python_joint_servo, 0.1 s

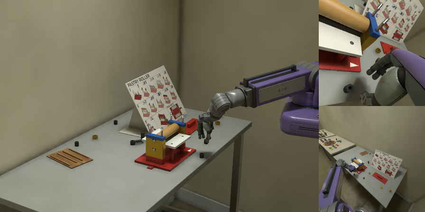R joints -48 83 12 -37 -89 94, 460 288 953, -3 -4 -100, 71 -70 1, 34, tips 15 22 122, 24 72 123, 6 71 123, -8 31 78, -18 33 71. Torso joints 712. Base. Camera -39 2283 1800, 32 -89 -32, -94 -34 1
arm.servo_j([-0.838, 1.454, 0.012, -0.648, -1.551, 1.648])
arm.gripper.move(0.034)
arm.move_thumb(0.015, 0.022, 0.122)
arm.move_index(0.024, 0.072, 0.123)
arm.move_middle(0.006, 0.071, 0.123)
arm.move_ring(-0.008, 0.031, 0.078)
arm.move_little(-0.018, 0.033, 0.071)
torso.move(0.712)
base.move(0.000, 0.000, 0.000)

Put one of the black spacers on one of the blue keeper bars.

arm.servo_j([-0.839, 1.416, 0.013, -0.641, -1.523, 1.680])
arm.gripper.move(0.033)
arm.move_thumb(0.015, 0.024, 0.122)
arm.move_index(0.024, 0.071, 0.123)
arm.move_middle(0.006, 0.072, 0.123)
